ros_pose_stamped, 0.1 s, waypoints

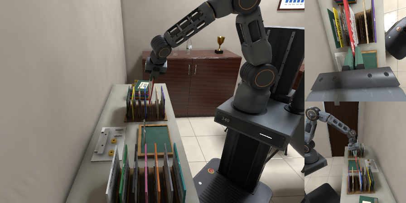R 330 -385 269, -19 -46 -87, -74 65 -18, 5. Base. Camera 908 212 569, -61 -64 -46, -72 70 -1
pose: {position: {x: 0.3296, y: -0.3850, z: 0.2687}, orientation: {x: 0.378, y: -0.889, z: 0.181, w: 0.185}}
gripper: {position: 0.0048}
base: {forward: 0.0000, left: 0.0000, turn_left: 0.000}

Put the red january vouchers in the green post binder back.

pose: {position: {x: 0.3562, y: -0.3390, z: 0.2582}, orientation: {x: 0.332, y: -0.880, z: 0.319, w: 0.116}}
gripper: {position: 0.0000}
